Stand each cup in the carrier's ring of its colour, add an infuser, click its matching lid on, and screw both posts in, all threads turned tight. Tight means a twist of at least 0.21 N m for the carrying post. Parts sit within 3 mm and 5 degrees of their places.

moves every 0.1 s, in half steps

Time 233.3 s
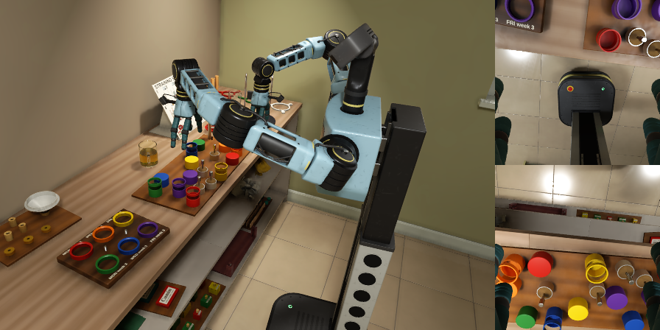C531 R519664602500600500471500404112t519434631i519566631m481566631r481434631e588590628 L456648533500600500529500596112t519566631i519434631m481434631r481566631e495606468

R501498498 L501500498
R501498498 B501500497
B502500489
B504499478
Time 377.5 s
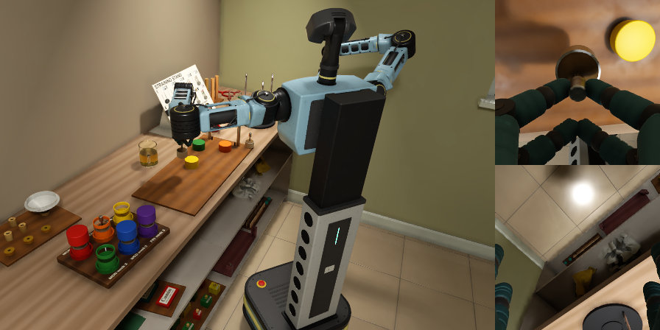C531 R597664680500600500409500458112t519434631i519566631m481566631r481434631e664590646 L444689597500600501550499587008t519512630i519488630m481495628r481506628e456631524

L432502359e565544403
L432502359
L432502359
L432500359
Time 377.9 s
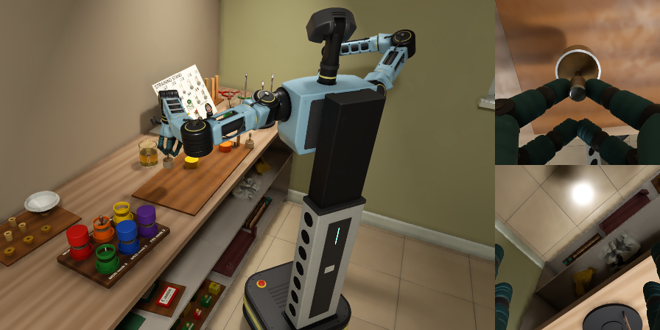C531 R597664680500600500409500458112t519434631i519566631m481566631r481434631e663590647 L433690576500600501550499587008t519512630i519488630m481495628r481506628e467637509

L432500359e559520444
L430500359
L430500359
L432500359e536504472
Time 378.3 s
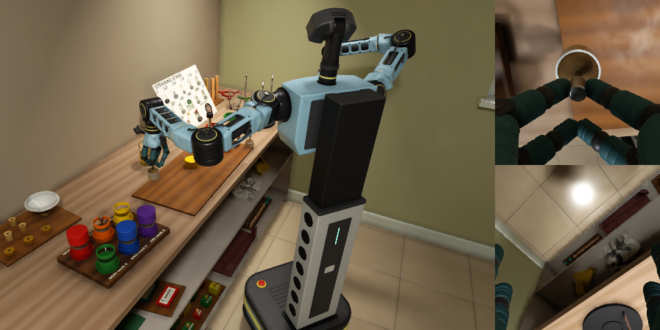C531 R597664680500600500409500458112t519434631i519566631m481566631r481434631e663590647 L424690557500600501550499587008t519512630i519488630m481495628r481506628e476640501

L432500359e529500477
L432500359e519504486
L433500361
L436502366
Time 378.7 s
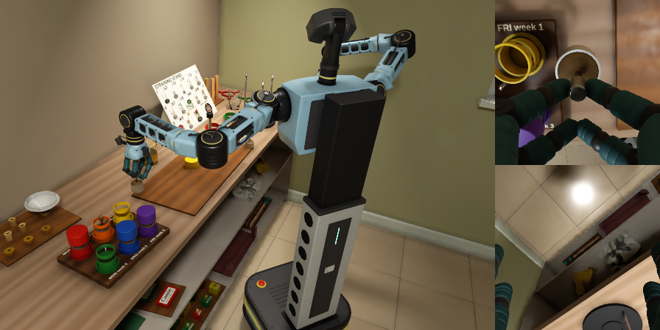C531 R597663680500600500409500458112t519434631i519566631m481566631r481434631e663590647 L412690534501600501550499587008t519512630i519488630m481495628r481506628e479640498

L444504380
L454506399
L467508426
L478508450e491504507
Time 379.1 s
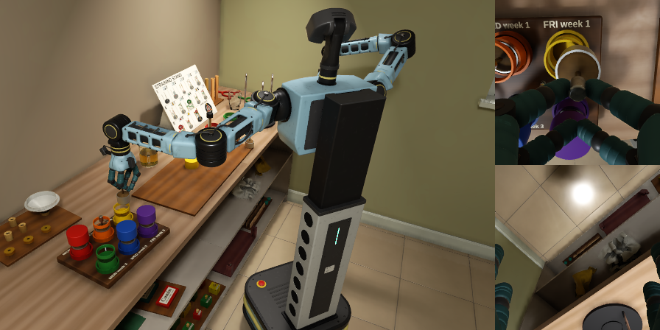C531 R597663680500600500409500458112t519434631i519566631m481566631r481434631e663590647 L404691519500600501550499587008t519512630i519488630m481495628r481506628e479638499

L488506472e495502504
Le497506503
hold
hold
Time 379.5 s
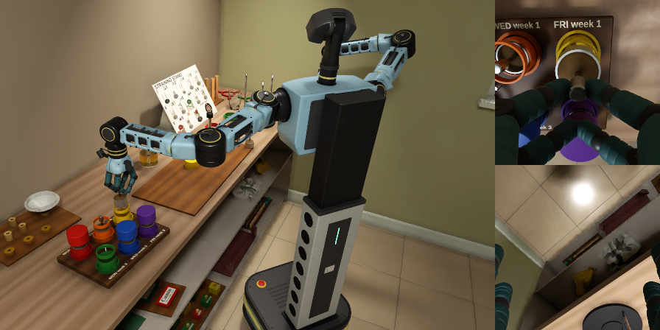C531 R597663680500600500409500458112t519434631i519566631m481566631r481434631e663590647 L403692516500600500550500587008t519512630i519488630m481495628r481506628e478639499

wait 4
L504496501
hold
hold
L504498501
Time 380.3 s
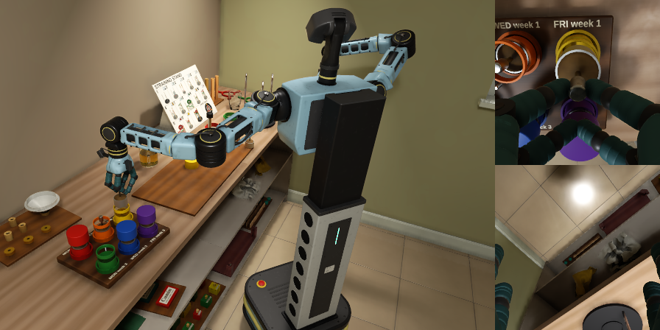C531 R597664680500600500409500458112t519434631i519566631m481566631r481434631e663590647 L403692516500600500550500587008t519512630i519488630m481495628r481506628e478639499

hold
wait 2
L501504498
L501512498
L501520498
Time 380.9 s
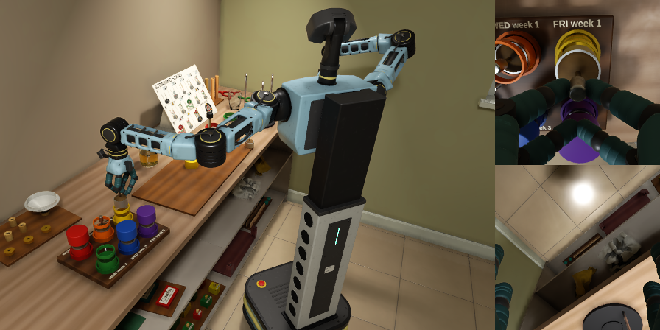C531 R597664680500600500409500458112t519434631i519566631m481566631r481434631e663590647 L403693516500600500550500587008t519512630i519488630m481495628r481506628e478639499

L501528498
L502544499
L502560499
L502566499
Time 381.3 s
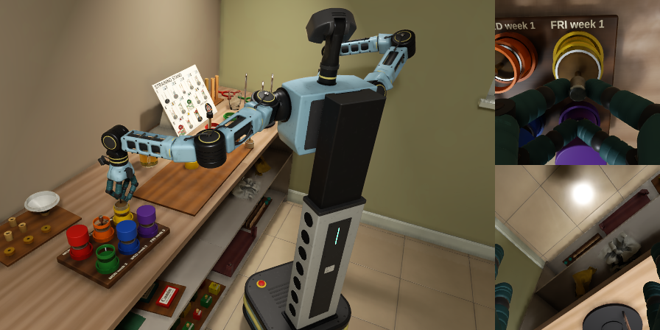C531 R597664680500600500409500458112t519434631i519566631m481566631r481434631e663590647 L403701516500600500550500587008t519512630i519488630m481495628r481506628e478640499

L502560499e498520507
L504546499e499516504
L504530499
L504516499
